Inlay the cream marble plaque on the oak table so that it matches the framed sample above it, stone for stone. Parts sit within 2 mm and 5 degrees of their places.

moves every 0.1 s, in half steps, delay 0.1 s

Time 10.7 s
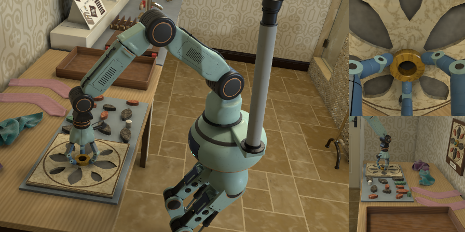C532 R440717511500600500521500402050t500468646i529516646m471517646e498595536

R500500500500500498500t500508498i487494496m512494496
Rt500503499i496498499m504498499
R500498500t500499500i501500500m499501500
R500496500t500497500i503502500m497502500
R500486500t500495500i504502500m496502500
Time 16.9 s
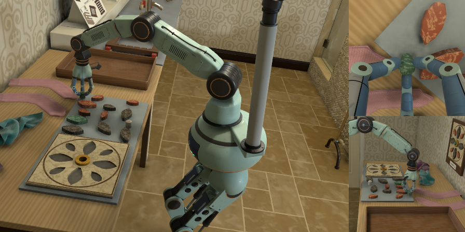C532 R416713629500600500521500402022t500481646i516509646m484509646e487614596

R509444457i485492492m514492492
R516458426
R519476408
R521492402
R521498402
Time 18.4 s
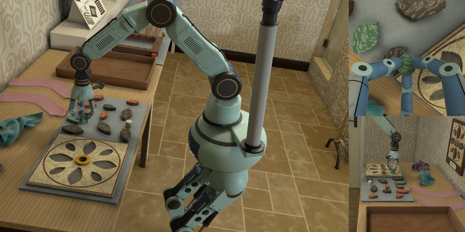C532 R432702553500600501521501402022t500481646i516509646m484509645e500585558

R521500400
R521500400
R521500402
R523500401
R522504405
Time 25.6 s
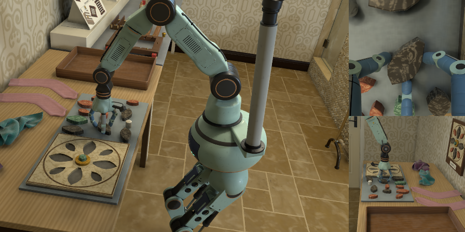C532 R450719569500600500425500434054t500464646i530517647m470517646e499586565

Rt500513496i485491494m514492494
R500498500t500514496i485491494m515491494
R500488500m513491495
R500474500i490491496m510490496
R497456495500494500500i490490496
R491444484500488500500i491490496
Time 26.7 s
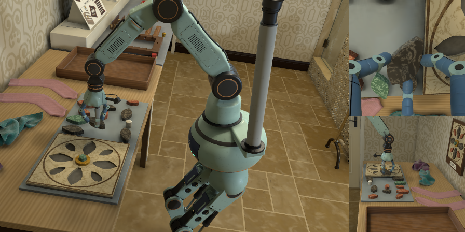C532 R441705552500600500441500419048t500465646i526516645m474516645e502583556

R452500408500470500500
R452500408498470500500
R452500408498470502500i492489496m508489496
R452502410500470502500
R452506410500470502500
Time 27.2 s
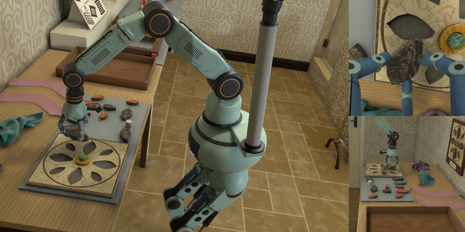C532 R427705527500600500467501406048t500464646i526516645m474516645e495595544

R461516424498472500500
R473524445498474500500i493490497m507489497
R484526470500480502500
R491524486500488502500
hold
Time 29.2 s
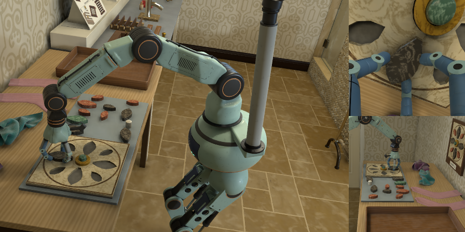C532 R419717511500600501489501401049t500463646i526514646m474514646e488610536

Rt500508498i497495498m503495498
R500500500t500501500i500500501m501500500
Rt500498500i502501500m498501500
R500496500t500496500i504502500m496502500
R500486500t500493499i510505500m490505500
R503474503500502500500t500493500i511506501m490506501
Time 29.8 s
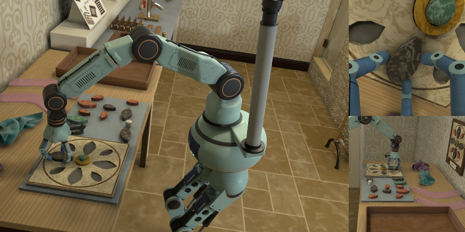C532 R419717511500600502489502401055t500460647i529516646m471516646e488610536

R514460513500510500500t500498500i507504501m493505501
R527450526500518500500t500501500
R551460548500530498500
R572476566500540498500
R579490572500546500500
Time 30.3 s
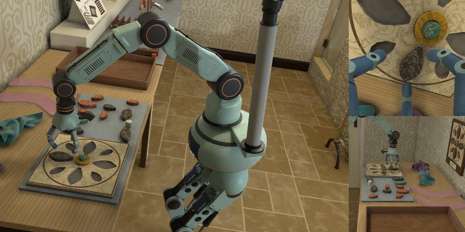C532 R430706521501600501468501405070t500456646i537521647m463522647e496594542

R582496575500550500500i500501500
R582498575500552498500
R580498574500550498500
R580500574500550498500
R582500577500550498500
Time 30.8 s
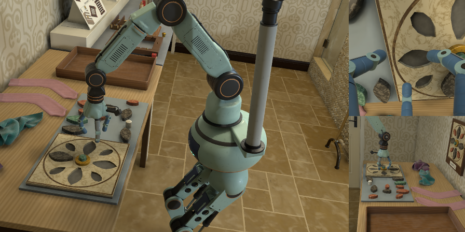C532 R450706539500600500431501428070t500456646i537522647m463522647e506581550

R580500574502550500500
R577500571502548500500
R569504562500546498500
R553508548500542498500
R534514532500532498500
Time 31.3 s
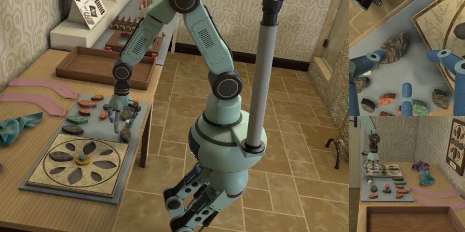C532 R472707559500600500405500470070t500456646i537522647m463522647e518571560

R519516518500522500500
R509512508
hold
hold
hold
R498514498
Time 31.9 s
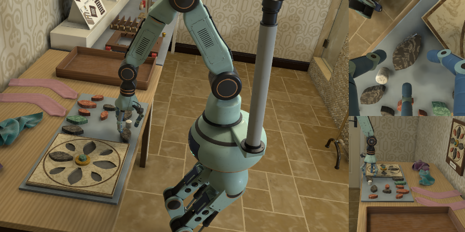C532 R474709561500600500402500479070t500456646i537522647m463522647e517571561

R497528497502502500500
R496536499
R498538500
R500532500
R500524500
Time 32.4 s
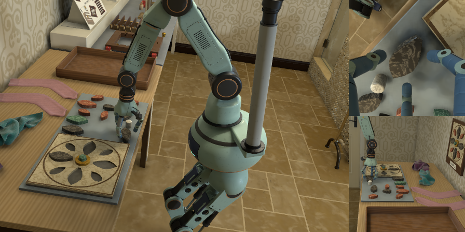C532 R474717561500600501402500480070t500456646i537522647m463522647e511575560

R500512500
hold
hold
Rt500505500i495497500m505497500
Rt500512500i491494500m510494500
Rt500508500i494496500m506496500
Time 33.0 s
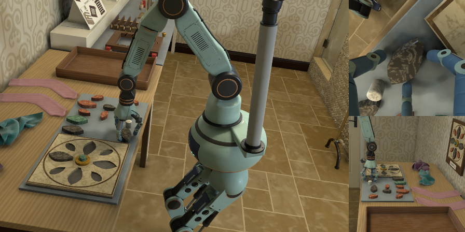C532 R474720561500600501402500480069t500457646i536521647m463521647e508577560

Ri494496499m506497499
Rt500507498i489494496m510494496
Rt500512496i483490494m516490494
R500498500t500513496
R500488500t500514496i486490495m514491495
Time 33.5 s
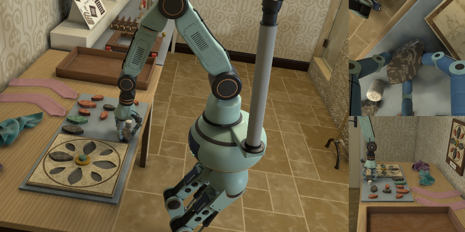C532 R474720561500600501402500480050t500465646i527517646m472517645e508577560

R500474500
R497456495500504500500t500515496m513490495
R486442487500506500500t500514496i489490496m511489496
R460448467500510500500
R436462446498514498500
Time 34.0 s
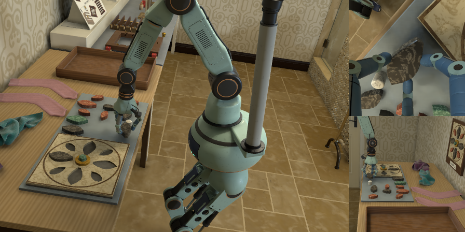C532 R471709559500600501401500484048t500465646i525516646m474517646e516572559

R426482433498516498500i490489495m511489495
R421494430500516500500
R421502430500516500500i490488495m510488495
R423506430500518502500
R435514441500516502500
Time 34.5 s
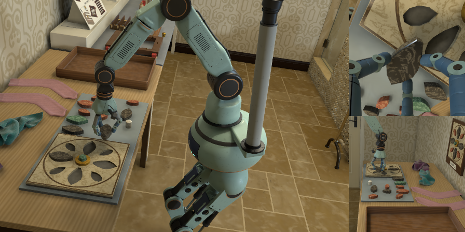C532 R451706540501600501400501499048t500464646i525516646m474516646e506580551

R452522457498514502500
R472526476498510502500i491488495m509488495
R488522491500506502500
R497514497
hold
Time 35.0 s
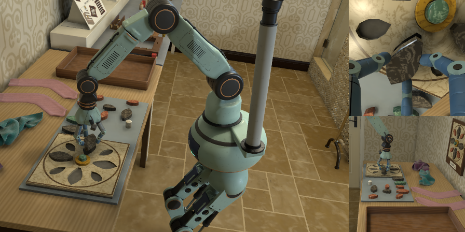C532 R441711532501600501400501509048t500464647i526515646m474515646e500587547

Ri492489496m508488496
hold
R500500500500502500500
R498506500498502498500
R498514500499502496500t500516495i493488496m508488496
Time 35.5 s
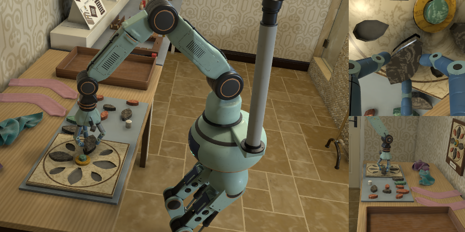C532 R441712532501600500401501510048t500464647i526515646m474515646e500588547

R498514500
R498510500
R500510500
R500512500i494489496m506488496
R500510500
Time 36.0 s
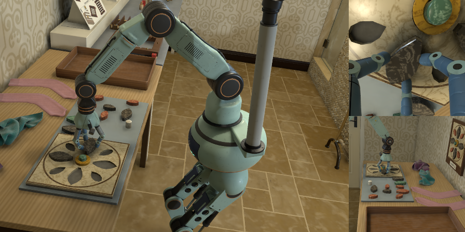C532 R441716532502600500401502511048t500463647i526514646m474515646e497591547

R500508500
R500506500
hold
R502502500500500498500
hold
hold
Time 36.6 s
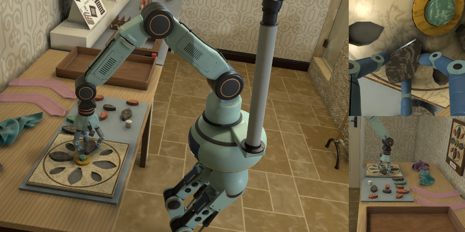C532 R441717532502600500401502511048t500463647i526514645m474514645e497591547

Rt500513497i495493498m506493498
R500500500t500504499i499497499m502497499
R500498500t500499500i501500500m499500500
R500496500t500497500i503501500m497501500
R500488500t500495500i504502500m495502500
R502476502t500492500i511506501m489506501
R505462513t500496500i509506501m491506501
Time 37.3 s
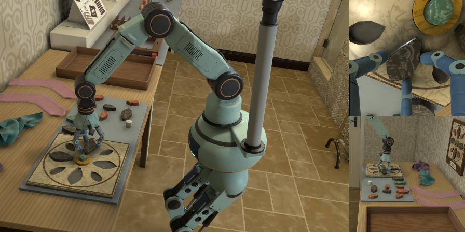C532 R441715532503600500401502511060t500457647i531517646m469517646e498590547

R512454529t500499500
R521462554500502500500t500502500m498502500
R531476576
R535488587500502500500
R538494592502502500500
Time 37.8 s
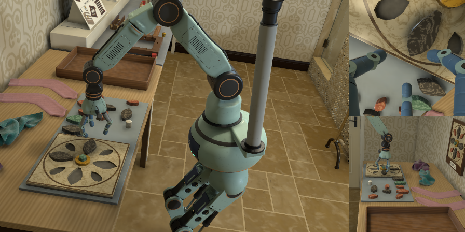C532 R447706546502600500401502512070t500456647i537521647m463521647e504582553

R536498589502502500500
R538500590500504500500
R536500589
R536500589502502500500
R537500587502502500500
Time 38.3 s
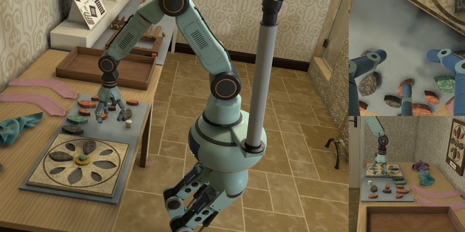C532 R457706571501600499401501514070t500457647i537521647m463522647e510576564

R538500590502502500500
R538502590502502500500
R535502587502502500500
R531506574502504500500
R524510558
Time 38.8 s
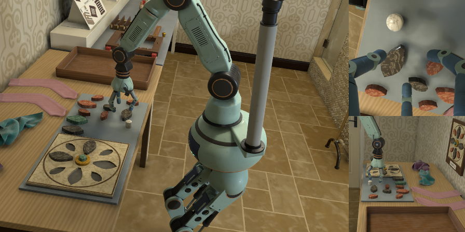C532 R467706595500600500401500516070t500457647i537521647m463522647e514574575

R516514538
R508516520
R503510507
hold
R500500500
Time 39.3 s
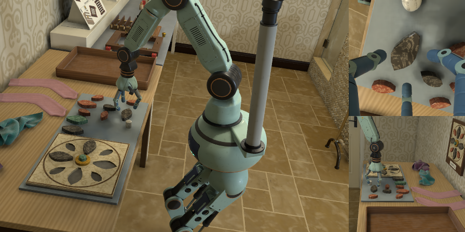C532 R470709602500600500401500517070t500457647i537521647m463522647e513575580

hold
R500502500
R502514500500502500500
R502528500
R502534500
R500536498
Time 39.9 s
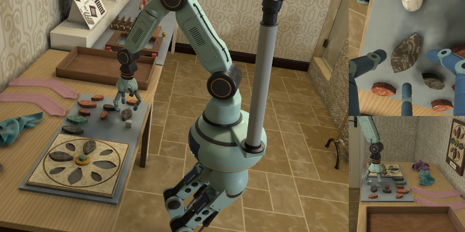C532 R470714602500600500402500518070t500457647i537521647m463522647e510578581

R500532498
R500524500
hold
hold
R500500500
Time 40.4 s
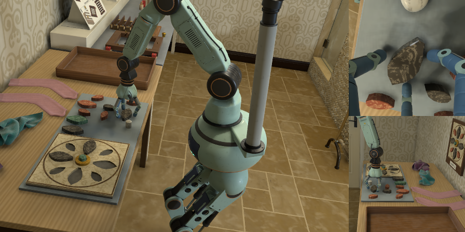C532 R470720602500600500402500518070t500457647i537521647m463522647e507581582

hold
Rt500506500i495497500m505497500
Rt500502500i498499500m502499500
Rt500506499i492496499m508496499
Rt500506500i496498500m504497500
Rt500505500i496498500m504498500
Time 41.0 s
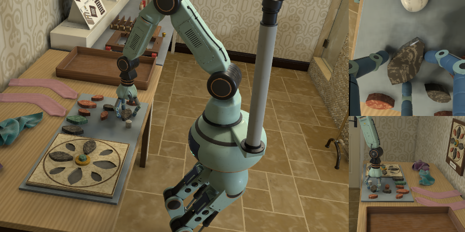C532 R470720602500600500402500518058t500463646i532518646m468518646e507581582

Rt500505500i497498500m504498500
Rt500502500i499499500m502499500
Rt500507498i492495498m508495498
Rt500512496i486492495m513492495
Rt500514495i483490494m516490494
R500498500i485491495
R500488500t500513496i486490495m514491495
R500472498498502500500i487490495
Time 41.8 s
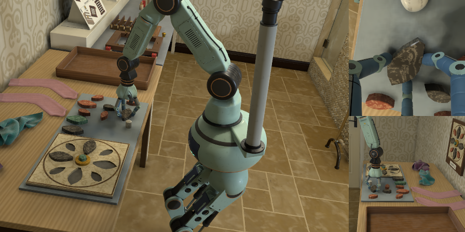C532 R470719602500600500402500518049t500466646i527517646m473517646e507580582

R500454492498508500500i490490495m511490495
R498442481500516500500
R497450448500528500500
R493464415500538500500i490489495m510489495
R491480396500542500500
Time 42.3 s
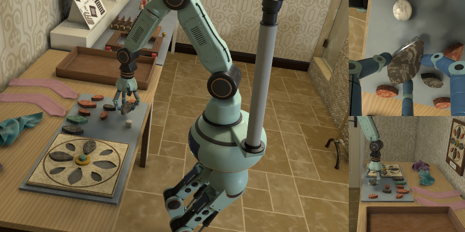C532 R470708596500600500405500531048t500466646i526517645m474517646e514573577

R490492394498544500500
R490498392498544500500
R490500392498544500500i491489496m509489496
R490500392498546500500
R491500390498548500500
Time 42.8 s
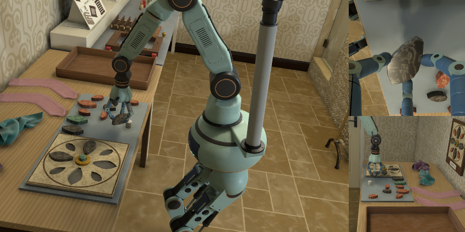C532 R467705564500600500428500570049t500465646i526516645m474516645e516571561

R491500390498546500500
R490500392498544500500
R490500392498546500500i492489496m509488496
R491500390498546500500
R490502392498546502500
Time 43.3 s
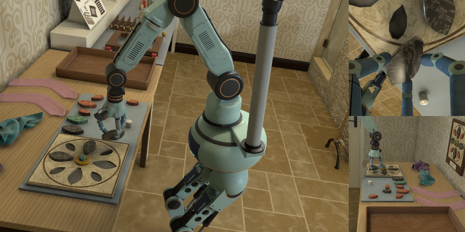C532 R464705535500600500465500594049t500465647i526516645m474516645e514574548

R490506394498546502500
R492514410498544500500
R493522435498538500500m508488496
R496526462498530500500
R499522484498518500500
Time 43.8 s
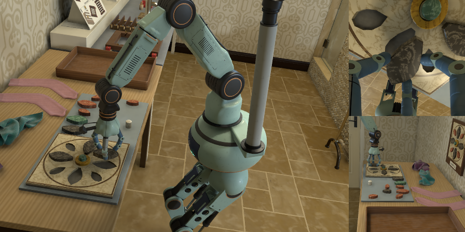C532 R462709511500600500504500600049t500464647i527515645m473515645e510581538

R501512494498510502500
R500504498i493489496m507489496
hold
hold
R502508502
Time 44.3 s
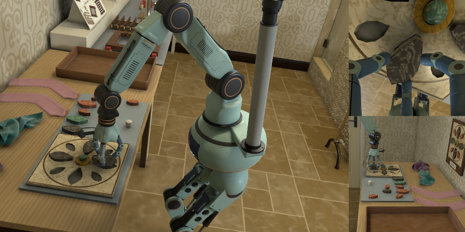C532 R462712510500600499510501599049t500464647i527515645m473515645e510582537

R501518504498500500500
R502516502i494490497m506488496
R500510502
R502510502500502500500
R500512500
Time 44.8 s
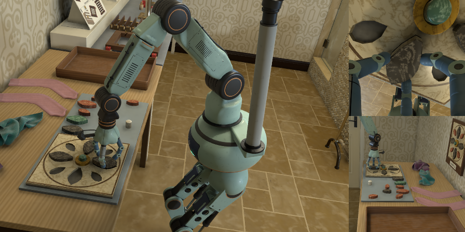C532 R462715510500600498511502599049t500464647i527515645m473515645e508584537

R500510500
R500508500i495489497
hold
hold
Rt500512497i495494498m505493498
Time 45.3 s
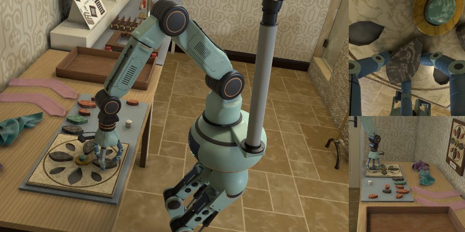C532 R462717510500600498511502599049t500463647i527515645m473515645e507585536

Rt500504499i499497499m502497499
R500498500t500499500i501501500m499500500
Rt500497500i503502500m497502500
R500494500t500496500i504503500m495502500
R500488500t500493500i509505501m490506501
R500480502t500496500m492505501
R497474503500498500500t500499500
